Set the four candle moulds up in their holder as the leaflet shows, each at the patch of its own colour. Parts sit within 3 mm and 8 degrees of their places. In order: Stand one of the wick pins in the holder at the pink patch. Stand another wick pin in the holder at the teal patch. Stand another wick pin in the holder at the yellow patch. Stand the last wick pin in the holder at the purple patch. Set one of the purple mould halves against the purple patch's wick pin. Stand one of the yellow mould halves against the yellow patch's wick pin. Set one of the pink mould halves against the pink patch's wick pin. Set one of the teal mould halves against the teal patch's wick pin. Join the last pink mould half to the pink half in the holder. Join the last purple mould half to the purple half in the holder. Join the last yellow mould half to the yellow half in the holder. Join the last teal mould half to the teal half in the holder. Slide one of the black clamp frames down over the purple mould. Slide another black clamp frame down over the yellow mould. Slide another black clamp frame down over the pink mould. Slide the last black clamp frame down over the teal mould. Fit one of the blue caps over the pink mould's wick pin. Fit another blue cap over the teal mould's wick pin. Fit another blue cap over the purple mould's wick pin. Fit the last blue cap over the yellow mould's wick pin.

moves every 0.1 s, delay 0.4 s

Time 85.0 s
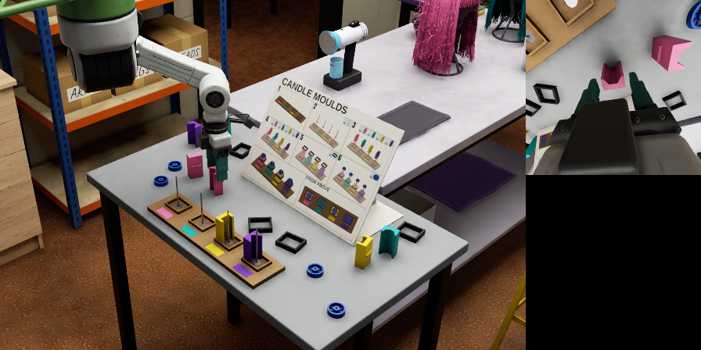C533 R472759646500600500460500592056e399660647

hold
hold
hold
hold
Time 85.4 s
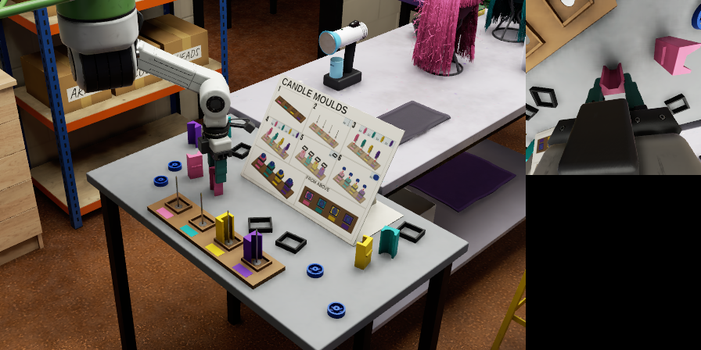C533 R472761646500600500460500592037e400662647

R499487499500498500500
R498475498500496500500
R494472496500489500500
R490476493500481500500
R486477491500472500500e480490495
R483477489500467500500e477491493
R481477488500464500500e476492491
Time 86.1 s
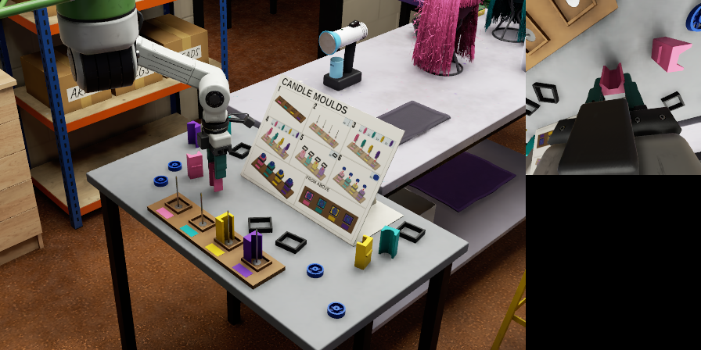C533 R472756646500600500457500590037e398659647

R481478487499464500500e472503486
R482478488499463500500e470513482
R481478488500463500500e473511482
R481477488500463501500
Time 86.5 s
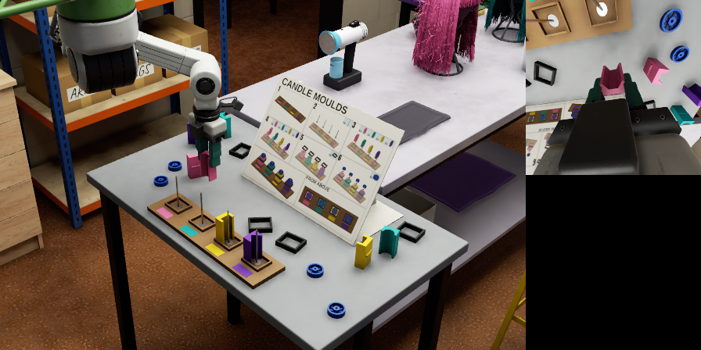C533 R466746642500600500428500569037e390655645

R481478488500463501500
R481480488500463500500
R482482488500464500500
R482488488499465500500
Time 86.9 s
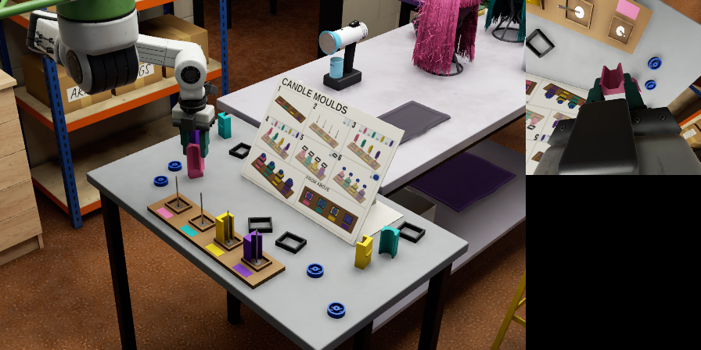C533 R458737637501600500403501522037e378657638

R484495490499468500500
R487504491500475500500
R491514494500482501500
R495529496500490501500
